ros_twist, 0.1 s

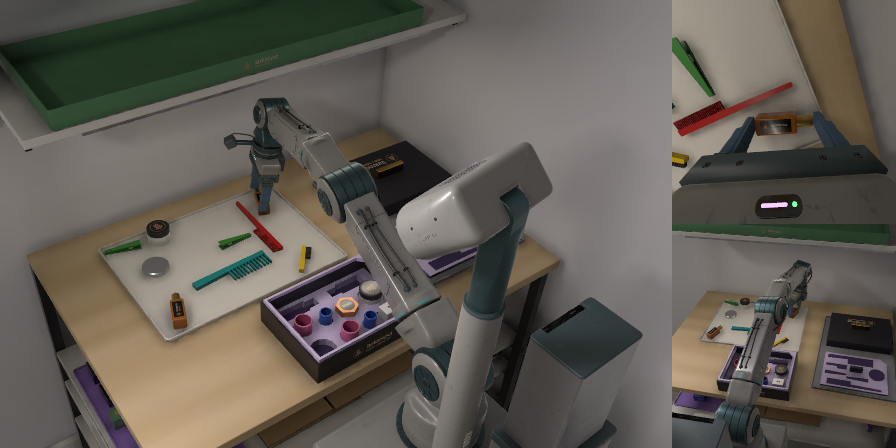R 767 -58 36, 5 15 -99, 94 -35 0, 83. Base. Camera -473 721 1145, 60 -49 -63, -61 -79 4

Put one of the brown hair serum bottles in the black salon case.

twist: {linear: {x: -0.013, y: 0.005, z: 0.060}, angular: {x: 0.01, y: 0.00, z: 0.09}}
gripper: {position: 0.073}
cmd_vel: {linear: {x: 0.000, y: 0.000}, angular: {z: 0.00}}
